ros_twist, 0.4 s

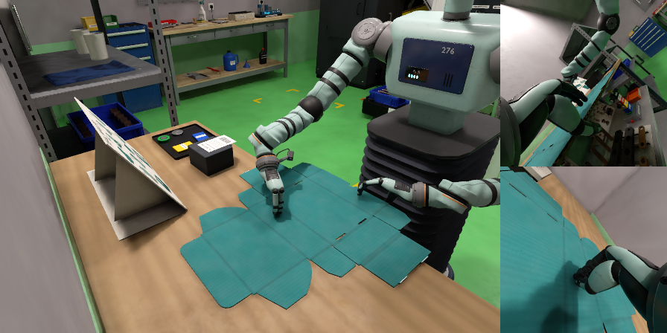R 596 -77 815, 13 23 -97, 46 85 26, 0, tips 11 35 102, 18 39 105, 4 41 105. L 355 38 808, 32 -58 -75, -37 65 -66, 46, tips 13 -10 105, 18 -68 105, 4 -68 105. Base. Camera 1024 427 1355, -48 -71 -52, -81 58 -4

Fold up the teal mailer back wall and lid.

right_twist: {linear: {x: -0.001, y: 0.000, z: -0.008}, angular: {x: 0.00, y: 0.00, z: 0.00}}
right_gripper: {position: 0.000}
right_thumb: {thumb_x: 0.001, thumb_y: 0.003, thumb_z: 0.001}
right_index: {index_x: 0.000, index_y: 0.000, index_z: 0.000}
right_middle: {middle_x: 0.000, middle_y: 0.000, middle_z: 0.000}
left_twist: {linear: {x: 0.038, y: 0.001, z: 0.204}, angular: {x: 0.00, y: 0.00, z: 0.00}}
left_gripper: {position: 0.045}
left_thumb: {thumb_x: 0.000, thumb_y: 0.000, thumb_z: 0.000}
left_index: {index_x: 0.000, index_y: 0.000, index_z: 0.000}
left_middle: {middle_x: 0.000, middle_y: 0.000, middle_z: 0.000}
cmd_vel: {linear: {x: 0.000, y: 0.000}, angular: {z: 0.000}}
